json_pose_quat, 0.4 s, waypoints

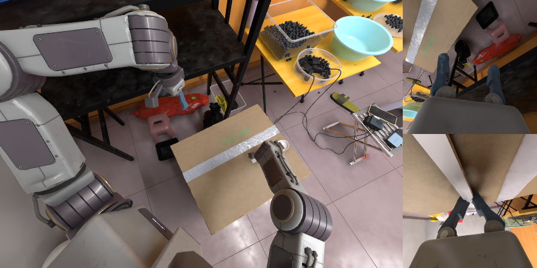R 554 -122 -19, 47 -22 -85, 44 90 1, 2. L 371 270 264, 0 0 -100, 0 100 0, 72. Base. Head 37 69. Camera 204 34 662, 29 22 -93, 61 -79 0
{"right": {"position": [0.554, -0.122, -0.019], "rotation": [0.265, 0.218, 0.937, -0.058], "gripper": 0.002}, "left": {"position": [0.371, 0.270, 0.264], "rotation": [0.000, 0.000, -1.000, 0.000], "gripper": 0.072}, "base": [0.000, 0.000, 0.000], "head": [0.654, 1.200]}

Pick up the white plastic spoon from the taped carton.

{"right": {"position": [0.552, -0.122, 0.012], "rotation": [0.266, 0.216, 0.938, -0.057], "gripper": 0.000}}
